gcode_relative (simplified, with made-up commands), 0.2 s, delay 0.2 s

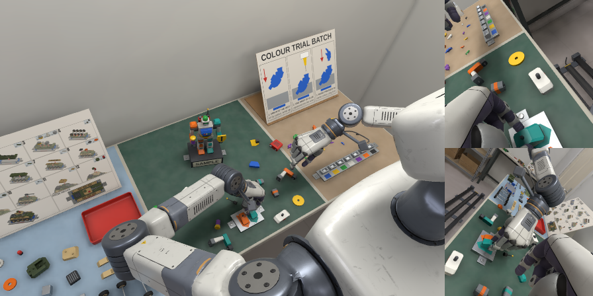R 386 -199 153, 2 26 -97, 8 96 26, 23, tips 15 20 124, 15 73 126, 7 43 74, -10 40 66, -21 39 60. L 367 -14 39, -17 10 -98, -4 99 10, 7, tips 16 -32 124, 15 -64 125, 7 -45 62, -10 -43 55, -22 -42 50. Base. Camera 40 340 960, 51 -34 -79, -50 -87 5

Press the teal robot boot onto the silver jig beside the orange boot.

T1 G91 G1 X0.0 Y0.0 Z0.0 A0.0 B0.0 C0.0 S23.0
T2 G91 G1 X0.2 Y0.1 Z-1.8 A0.0 B0.5 C-1.5 S0.0
